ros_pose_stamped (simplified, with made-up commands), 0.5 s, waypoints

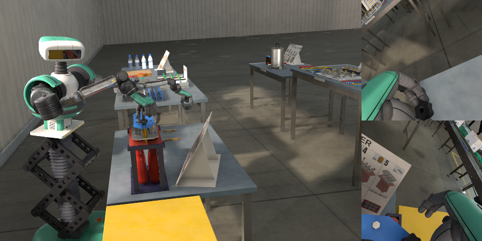R 588 -305 346, 1 0 -100, 98 -18 1, 66, tips 3 7 123, 24 88 125, 6 88 125, -10 41 66, -21 39 59. L 616 648 159, 1 1 -100, -85 -53 -1, 24, tips 15 -26 124, 23 -65 125, 5 -65 125, -10 -43 56, -22 -41 51. Base. Camera 1013 -1843 799, -17 94 -28, 99 16 -5
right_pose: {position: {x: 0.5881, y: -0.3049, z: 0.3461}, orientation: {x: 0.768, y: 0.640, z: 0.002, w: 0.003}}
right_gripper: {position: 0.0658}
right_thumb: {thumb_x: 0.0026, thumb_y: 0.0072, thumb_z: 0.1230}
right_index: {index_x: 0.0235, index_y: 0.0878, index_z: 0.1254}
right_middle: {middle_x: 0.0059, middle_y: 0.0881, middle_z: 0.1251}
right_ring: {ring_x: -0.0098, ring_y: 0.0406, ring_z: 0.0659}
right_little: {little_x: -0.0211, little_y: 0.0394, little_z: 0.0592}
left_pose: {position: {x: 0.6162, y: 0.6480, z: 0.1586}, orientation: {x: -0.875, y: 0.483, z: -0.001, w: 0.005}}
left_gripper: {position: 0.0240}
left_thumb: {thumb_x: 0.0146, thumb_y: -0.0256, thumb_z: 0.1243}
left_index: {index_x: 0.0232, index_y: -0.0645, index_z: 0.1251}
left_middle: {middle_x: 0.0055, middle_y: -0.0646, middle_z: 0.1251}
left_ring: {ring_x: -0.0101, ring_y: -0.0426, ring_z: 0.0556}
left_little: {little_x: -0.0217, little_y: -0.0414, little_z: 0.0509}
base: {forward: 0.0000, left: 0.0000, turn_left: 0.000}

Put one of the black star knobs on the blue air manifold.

right_pose: {position: {x: 0.6221, y: -0.3096, z: 0.3448}, orientation: {x: 0.768, y: 0.641, z: 0.002, w: 0.006}}
right_gripper: {position: 0.0766}
right_thumb: {thumb_x: 0.0162, thumb_y: -0.0022, thumb_z: 0.1234}
right_index: {index_x: 0.0231, index_y: 0.0880, index_z: 0.1253}
right_middle: {middle_x: 0.0058, middle_y: 0.0883, middle_z: 0.1251}
right_ring: {ring_x: -0.0098, ring_y: 0.0405, ring_z: 0.0654}
right_little: {little_x: -0.0208, little_y: 0.0394, little_z: 0.0593}
left_pose: {position: {x: 0.6162, y: 0.6498, z: 0.1557}, orientation: {x: -0.875, y: 0.483, z: -0.002, w: -0.002}}
left_gripper: {position: 0.0094}
left_thumb: {thumb_x: 0.0161, thumb_y: -0.0470, thumb_z: 0.1182}
left_index: {index_x: 0.0220, index_y: -0.0540, index_z: 0.1226}
left_middle: {middle_x: 0.0053, middle_y: -0.0538, middle_z: 0.1213}
left_ring: {ring_x: -0.0105, ring_y: -0.0421, ring_z: 0.0561}
left_little: {little_x: -0.0205, little_y: -0.0396, little_z: 0.0525}
base: {forward: -0.0003, left: 0.0009, turn_left: 0.002}
